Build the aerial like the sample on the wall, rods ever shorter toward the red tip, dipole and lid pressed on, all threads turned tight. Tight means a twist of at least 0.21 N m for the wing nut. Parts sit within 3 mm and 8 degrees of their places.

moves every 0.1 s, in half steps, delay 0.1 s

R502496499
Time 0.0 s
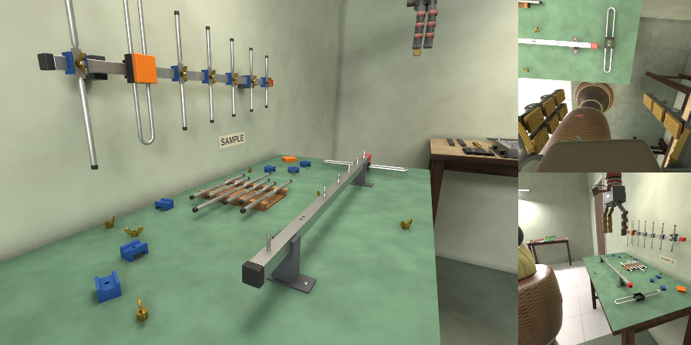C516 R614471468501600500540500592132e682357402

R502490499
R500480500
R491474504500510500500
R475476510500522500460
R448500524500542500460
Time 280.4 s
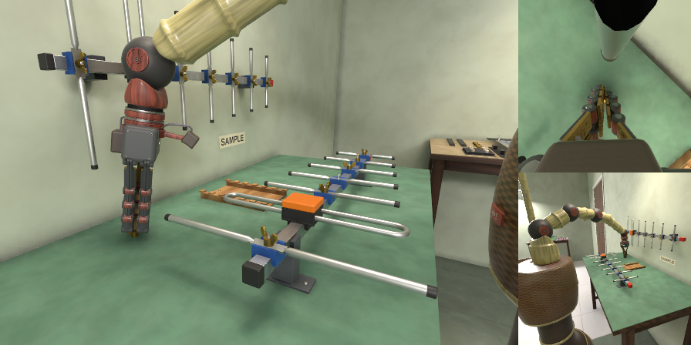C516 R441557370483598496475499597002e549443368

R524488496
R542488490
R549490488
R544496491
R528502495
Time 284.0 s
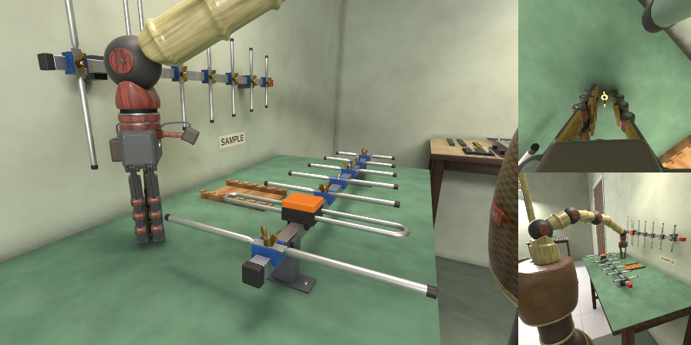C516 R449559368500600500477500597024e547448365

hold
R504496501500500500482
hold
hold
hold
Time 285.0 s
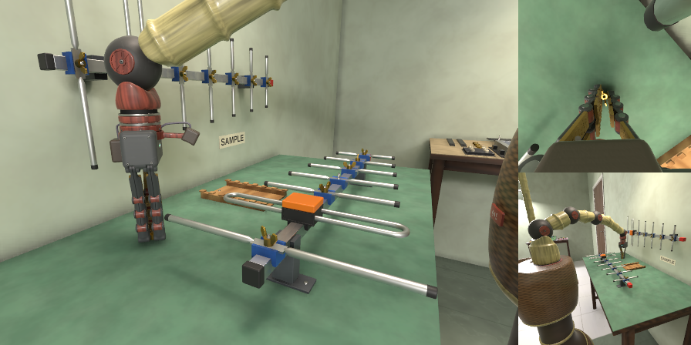C516 R449559367500600500477500597009e547448365

hold
R504488501
R504476501
R504450501
R506424500500500500504
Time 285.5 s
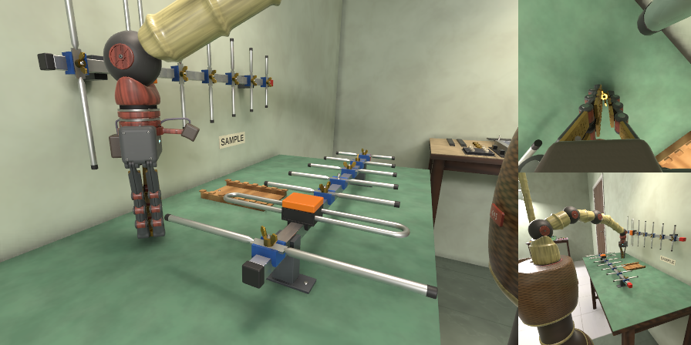C516 R449556368500600500477500597009e547446365

R506402501
R512396503
R529400507
R550410515500502500500
R578434524
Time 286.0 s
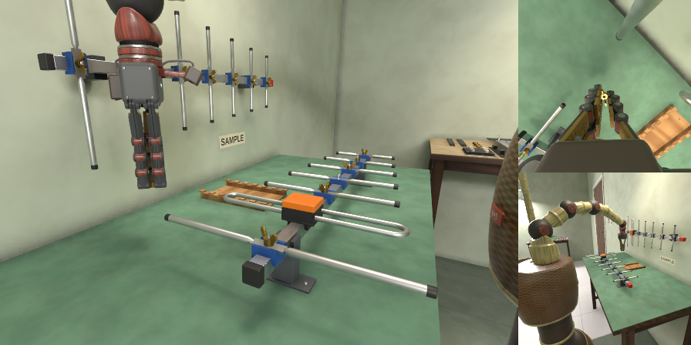C516 R453532368500600500477500597009e552428365

R597458531500502498500
R613480535500504498500
R619490537
R624498538499504498500
R626498539
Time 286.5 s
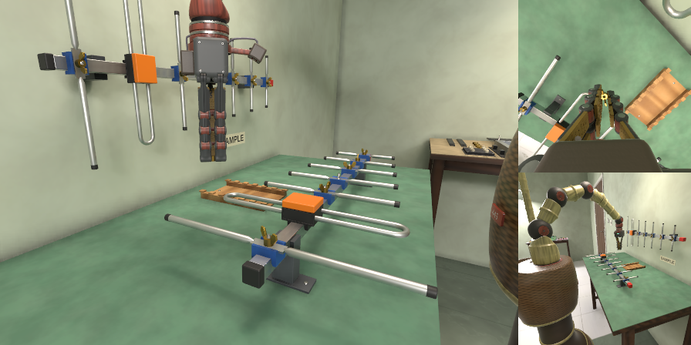C516 R480525377499600500480499598009e570402369

R626498539500502498500
R626496539500504498500
R624498538
R624500540500504498500
R622504540
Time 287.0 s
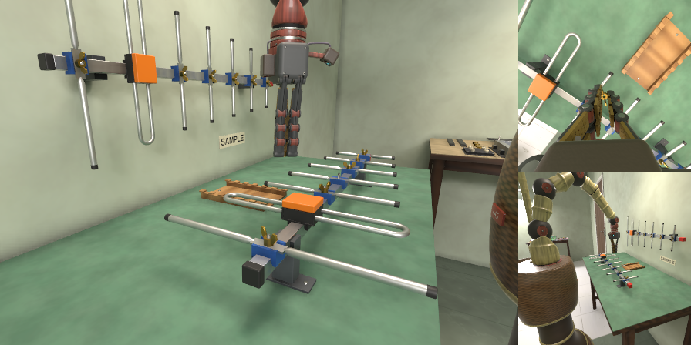C516 R513525387499600500482500598009e589386373

R619510537500502498500
R602520530500502498500
R578528524
R547530516
R525526508500502498500
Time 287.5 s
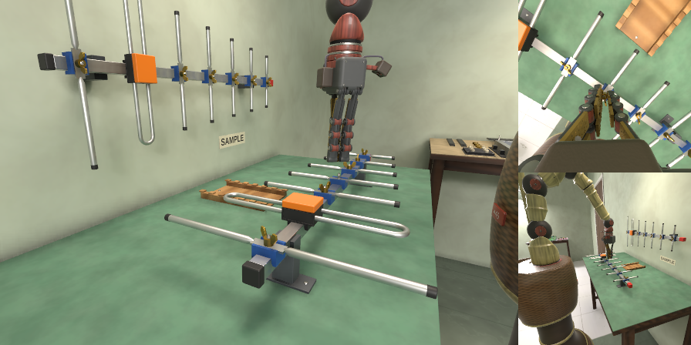C516 R539530394499600500484500599009e603379377

R509516504
R504506501
R502500500
hold
hold
